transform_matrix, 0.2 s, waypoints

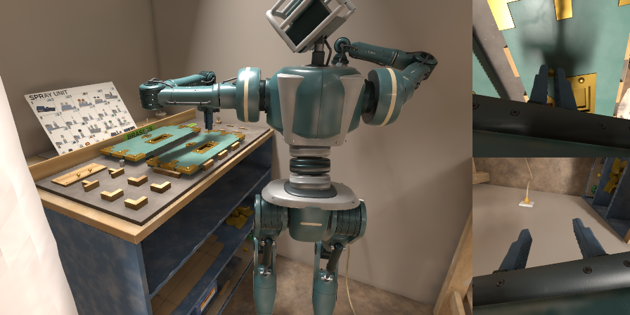R 359 -139 228, 0 -1 -100, 0 100 -1, 60. L 281 410 101, -1 1 -100, -69 -72 0, 11. Base. Camera -906 136 461, 91 12 -39, 12 -99 -1
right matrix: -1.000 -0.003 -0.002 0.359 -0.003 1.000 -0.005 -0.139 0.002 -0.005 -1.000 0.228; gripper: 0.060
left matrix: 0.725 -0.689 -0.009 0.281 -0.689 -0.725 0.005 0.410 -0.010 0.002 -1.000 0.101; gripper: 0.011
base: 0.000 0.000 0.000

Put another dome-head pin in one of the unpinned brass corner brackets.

right matrix: -1.000 -0.003 -0.002 0.359 -0.003 1.000 -0.004 -0.139 0.002 -0.004 -1.000 0.228
left matrix: 0.694 -0.720 -0.001 0.309 -0.720 -0.694 0.003 0.358 -0.002 -0.001 -1.000 0.102; gripper: 0.000
